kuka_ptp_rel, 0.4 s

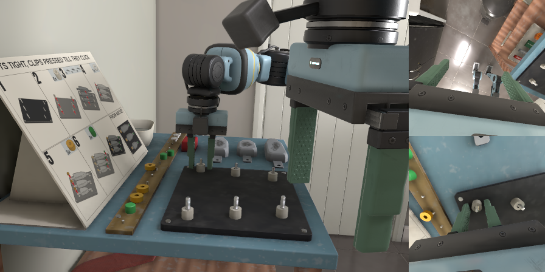R joints 133 58 -95 105 95 -90 -29, 518 -314 31, 0 0 -100, -97 24 0, 30. L joints 146 43 -86 103 109 -104 63, 492 207 182, 0 0 -100, 0 -100 0, 110. Torso joints 273. Base. Camera 640 464 303, -16 -95 -25, -99 15 3

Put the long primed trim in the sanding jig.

R: PTP_REL {A1 3.29, A2 1.10, A3 0.45, A4 0.93, A5 2.50, A6 -2.77, A7 -0.04}
L: PTP_REL {A1 -0.24, A2 0.07, A3 -0.12, A4 0.20, A5 -0.14, A6 0.22, A7 0.05}
SET_torso({t1 2.2})
